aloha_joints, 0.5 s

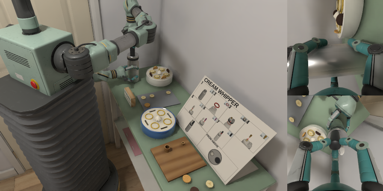R joints 93 16 -81 71 -134 125 128, 585 -85 279, 0 0 -100, 46 89 0, 24, tips 0 -20 145, 17 10 145, -18 10 145. L joints 22 4 -48 85 -31 -25 93, 598 -97 88, 86 -50 -10, -33 -40 -86, 77, tips 0 42 145, 30 -12 144, -55 -36 146. Torso joints 469. Base. Camera -393 -762 813, 67 40 -62, 52 -85 1
[0.381, 0.070, -0.843, 1.477, -0.541, -0.434, 1.621, 0.54, 0.000, 0.042, 0.145, 0.030, -0.012, 0.144, -0.055, -0.036, 0.146, 1.623, 0.287, -1.410, 1.245, -2.347, 2.182, 2.241, 0.17, 0.000, -0.020, 0.145, 0.017, 0.010, 0.145, -0.018, 0.010, 0.145, 0.469, 0.000, 0.000, 0.000]

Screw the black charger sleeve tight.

[0.377, 0.068, -0.838, 1.476, -0.552, -0.429, 1.621, 0.44, -0.001, 0.031, 0.143, 0.002, -0.015, 0.135, -0.008, -0.009, 0.137, 1.616, 0.285, -1.393, 1.243, -2.369, 2.200, 2.365, 0.23, 0.000, -0.024, 0.146, 0.021, 0.012, 0.146, -0.021, 0.012, 0.145, 0.469, 0.000, 0.000, 0.000]
